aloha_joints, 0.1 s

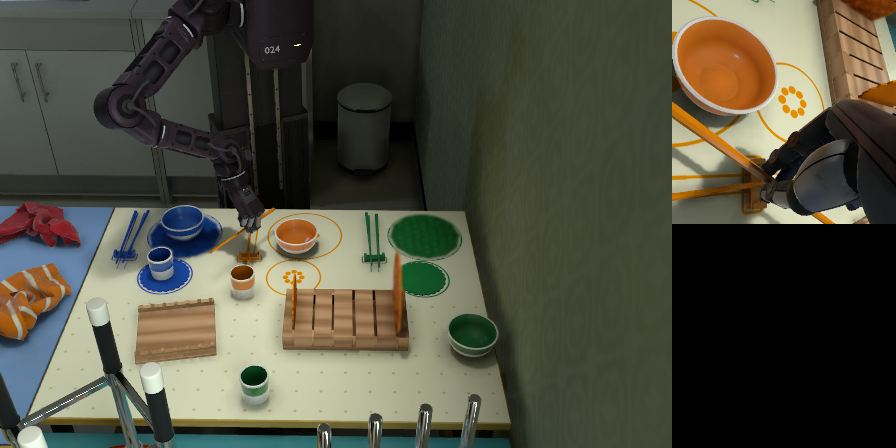R joints 55 56 -124 124 1 -54 81, 270 -166 87, -17 -15 -97, 86 45 -22, 3, tips 13 30 105, 21 45 106, 6 46 106, -8 35 51, -18 33 46. Torso joints 811. Base. Camera 1644 -558 1177, -72 33 -61, 41 91 1
[0.968, 0.974, -2.157, 2.169, 0.018, -0.945, 1.409, 0.03, 0.013, 0.030, 0.105, 0.021, 0.045, 0.106, 0.006, 0.046, 0.106, -0.008, 0.035, 0.051, -0.018, 0.033, 0.046, 0.811, 0.000, 0.000, 0.000]

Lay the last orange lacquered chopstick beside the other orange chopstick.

[0.864, 0.976, -2.163, 2.140, -0.228, -0.816, 1.320, 0.00, 0.014, 0.037, 0.104, 0.019, 0.042, 0.105, 0.005, 0.043, 0.105, -0.009, 0.035, 0.051, -0.018, 0.033, 0.046, 0.811, 0.000, 0.000, 0.000]
